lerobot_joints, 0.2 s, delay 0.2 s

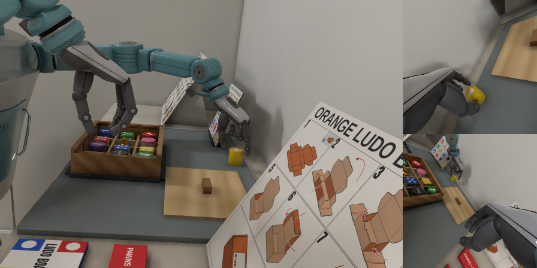R joints 127 84 -74 128 97 -83 26, 456 -320 185, 0 -1 -100, 94 34 0, 22, tips 15 29 124, 21 65 125, 4 65 125. L joints 114 11 -98 52 91 -52 14, 744 43 56, 0 0 -100, -87 50 0, 26, tips 15 -29 125, 21 -99 126, 5 -40 64. Torso joints 128. Base. Camera 557 -915 347, 10 96 -26, 99 -8 10
{"right_j1.pos": 126.8, "right_j2.pos": 84.3, "right_j3.pos": -73.8, "right_j4.pos": 127.8, "right_j5.pos": 96.9, "right_j6.pos": -82.7, "right_j7.pos": 26.4, "right_grip.pos": 22, "right_thumb_x.pos": 15.2, "right_thumb_y.pos": 28.7, "right_thumb_z.pos": 124.4, "right_index_x.pos": 20.7, "right_index_y.pos": 65.3, "right_index_z.pos": 125.1, "right_middle_x.pos": 4.1, "right_middle_y.pos": 65.2, "right_middle_z.pos": 125.4, "left_j1.pos": 114.4, "left_j2.pos": 10.8, "left_j3.pos": -97.8, "left_j4.pos": 52.1, "left_j5.pos": 90.6, "left_j6.pos": -52.3, "left_j7.pos": 14.1, "left_grip.pos": 27, "left_thumb_x.pos": 15.0, "left_thumb_y.pos": -28.8, "left_thumb_z.pos": 124.5, "left_index_x.pos": 20.9, "left_index_y.pos": -98.5, "left_index_z.pos": 125.8, "left_middle_x.pos": 5.3, "left_middle_y.pos": -40.4, "left_middle_z.pos": 64.0, "t1.pos": 128.3, "forward.pos": 0.0, "left.pos": 0.0, "turn_left.pos": 0.0}

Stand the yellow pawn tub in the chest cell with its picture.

{"right_j1.pos": 126.8, "right_j2.pos": 84.3, "right_j3.pos": -73.8, "right_j4.pos": 127.8, "right_j5.pos": 96.9, "right_j6.pos": -82.7, "right_j7.pos": 26.4, "right_grip.pos": 22, "right_thumb_x.pos": 15.3, "right_thumb_y.pos": 28.6, "right_thumb_z.pos": 124.5, "right_index_x.pos": 20.7, "right_index_y.pos": 65.2, "right_index_z.pos": 125.1, "right_middle_x.pos": 4.1, "right_middle_y.pos": 65.5, "right_middle_z.pos": 125.4, "left_j1.pos": 114.4, "left_j2.pos": 12.5, "left_j3.pos": -98.3, "left_j4.pos": 55.4, "left_j5.pos": 89.5, "left_j6.pos": -51.6, "left_j7.pos": 16.1, "left_grip.pos": 27, "left_thumb_x.pos": 15.2, "left_thumb_y.pos": -29.2, "left_thumb_z.pos": 124.5, "left_index_x.pos": 20.8, "left_index_y.pos": -98.5, "left_index_z.pos": 125.8, "left_middle_x.pos": 5.3, "left_middle_y.pos": -39.7, "left_middle_z.pos": 64.4, "t1.pos": 128.4, "forward.pos": -0.1, "left.pos": 0.1, "turn_left.pos": 0.0}
